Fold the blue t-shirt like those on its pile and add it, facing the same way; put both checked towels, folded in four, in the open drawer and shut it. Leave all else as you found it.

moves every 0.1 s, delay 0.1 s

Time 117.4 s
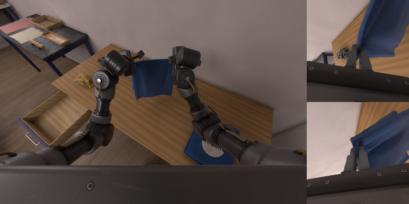C556 R526604392488561578504579439008e559619297 L471604385513561578523575437008e442624295 E500556

B502500420
B503500423
R499499498 B503500425
B502500428
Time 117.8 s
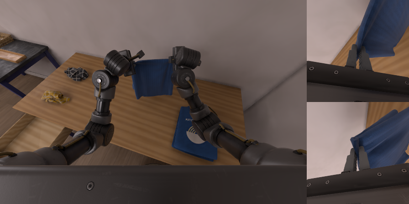C556 R525604392488561578504579439008e559619297 L471604385513561578523575438008e442624295 E500556

B502500432
B502500437
R499499499 L499499499 B502500441
B502500446
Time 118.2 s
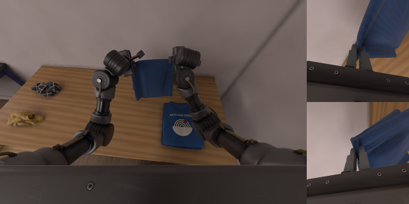C556 R525604392488561578504579439008e556619299 L471604385513561578523575437008e440624293 E500556

B502500450
L499500499 B501500455
R499499500 B501500460
L499499499 B501500467
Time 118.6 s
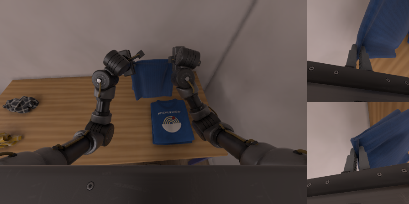C556 R525604392488561578504579439008e557619298 L471605385513561578523575437008e441624294 E500556

B501500472
B501500478
R499500500 B501500484
R498500500 L498500499 B501500490
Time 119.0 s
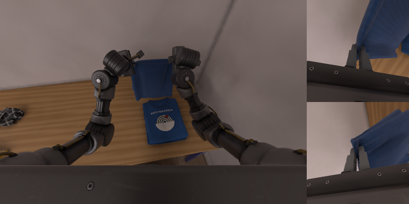C556 R525604392488561578504579439008e556619299 L471604385513561578523575438008e440624293 E500556

hold
hold
L500499500
hold
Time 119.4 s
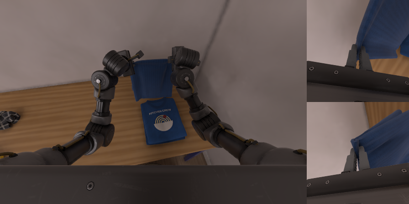C556 R525604392488561578504579439008e556619299 L471604385513561578523575438008e441624293 E500556

hold
hold
hold
hold
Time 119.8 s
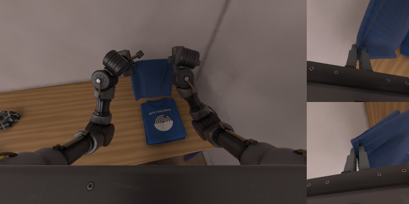C556 R525604392488561578504579439008e556619299 L471604385513561578523575438008e440624293 E500556

hold
hold
hold
hold
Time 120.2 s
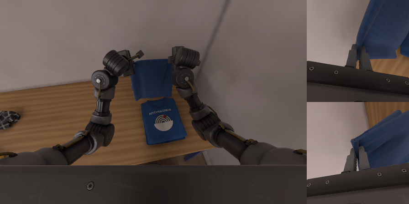C556 R525604392488561578504579439008e556619299 L471604385513561578523575438008e441624293 E500556

hold
hold
hold
R504507511500500499500 L505506507500500499500
R508514521500499497500 L510514514500499497500
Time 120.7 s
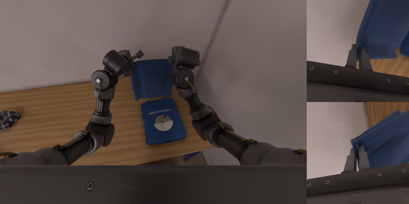C556 R526606396489562578505579439008e554619299 L472606387513561578524574438008e439623294 E500556

R508518521501499496500 L510518515499498497500
R507518517501499496500 L509518511499498497500
R507517510501499497500 L507516506500499497500
R507515504501499497500 L506515500500499497500
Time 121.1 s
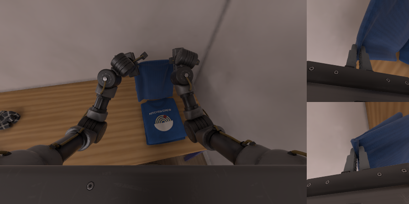C556 R529613401490561578511579439008e546620295 L476613391514561578529573438008e431621296 E500556

R505514497500500498500 L505514495499500498500
R503513491499500499500 L503513490498501499500
R503513484 L503514484498501499500
R504514478498500500500 L505513479499501499500
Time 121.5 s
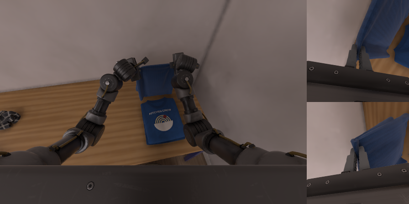C556 R530619398491562578513578439008e547624291 L477619387515563576530570436008e429624292 E500556

R505514476 L505514476499501499500
R506514475498500499500 L505515475498501499500
R505517475498500499500 L506517475497501499500
R506520476498500500500 L505519475497501498500
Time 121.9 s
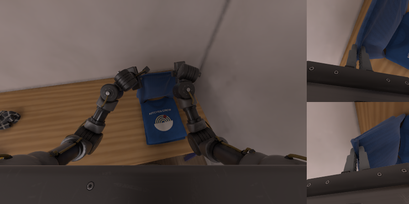C556 R533627386492565576514576437008e553630284 L480627375518565574531568433008e426629285 E500556

R506522475498500500500 L505522474497501498500
R505523473498500499500 L505524473497501499500
R505525472497500499500 L506525472497501499500
R506526471 L506526471497501498500
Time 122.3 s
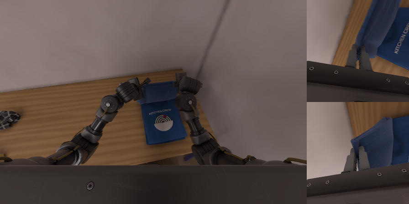C556 R535638374492567573514574434008e557636272 L482638363520568571531564430008e420632278 E500556

R506526472498501500500e509512469 L506526472497501498500
R506526472497501500500e508510470 L506526472497501499500
R506525474497500500500e504508470 L506525474497502499500
R506525475497500499500e501507469 L506525474497502499500
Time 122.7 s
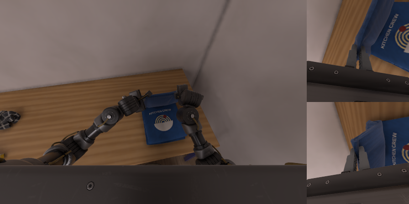C556 R538648364493570571514572432008e560640258 L484648353522570568531561427008e409631276 E500556

R505524476498500499500e500506470 L506524475497501498500
R504522477498500500500 L505522477497501499500
R505522477497500500500 L505523477497501499500
R505522478497500499500 L505522477497501499500
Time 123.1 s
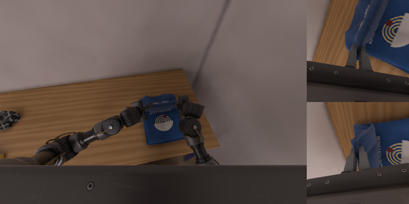C556 R540659352493573568515568429008e559642245 L487659341525572564531557424007e402628277 E500556

R505523479497500499500 L505522478496501499500
R505522479497500499500 L505522478496501499500
R504521479497500500500 L505522478496501499500
R505521479497500500500 L504521479497501499500
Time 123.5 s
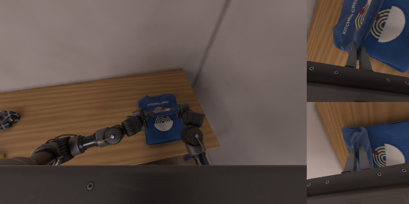C556 R542668344494575566515566426008e559643235 L488668333526575560531553421007e401628275 E500556

R504521480497500499500 L505520480497501499500
R504519481497500499500 L504519481496501500500
R504518482e505499482 L504518481496501499500
R504517483498500500500e506498484 L504517482497501499500
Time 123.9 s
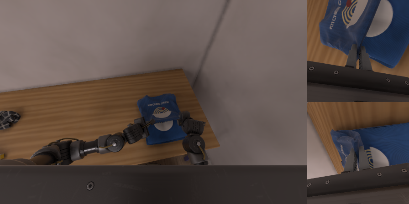C556 R544677335494578562516562424008e560642226 L490677324528578556531548418007e401630271 E500556

R504517483497500500500 L504517483497501500500
R503515484497500499500 L504515484497501500500
R503515484497500499500 L503515484497501500500
R503514485497500499500 L503514484496501500500
